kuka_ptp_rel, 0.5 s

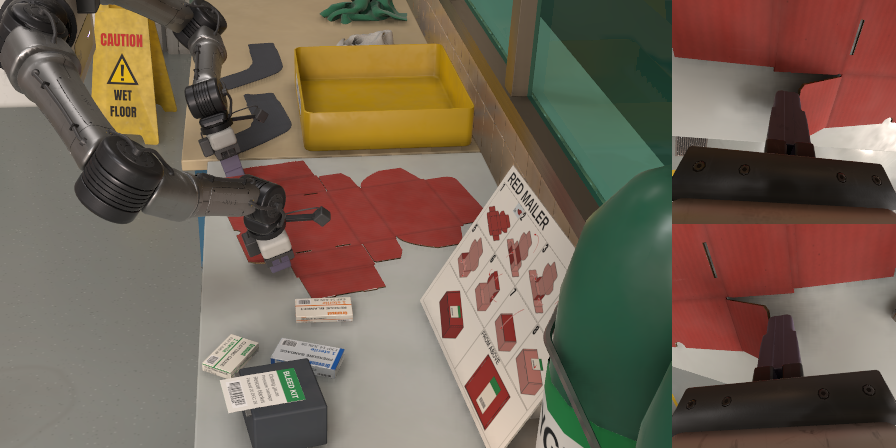R joints 61 63 -97 108 67 -43 37, 446 -295 838, 20 29 -94, 27 -94 -23, 0. L joints 51 36 -94 123 30 -75 105, 361 77 838, 30 -18 -94, 16 -96 24, 0. Torso joints 394. Camera 413 -1868 1827, 8 86 -50, 100 -8 1

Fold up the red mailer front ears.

R: PTP_REL {A1 -3.72, A2 0.97, A3 3.87, A4 -3.14, A5 28.70, A6 7.79, A7 -18.83}
R: GRIP(0.4)
L: PTP_REL {A1 -5.29, A2 3.26, A3 4.40, A4 0.50, A5 -7.17, A6 17.08, A7 6.04}
L: GRIP(0.5)
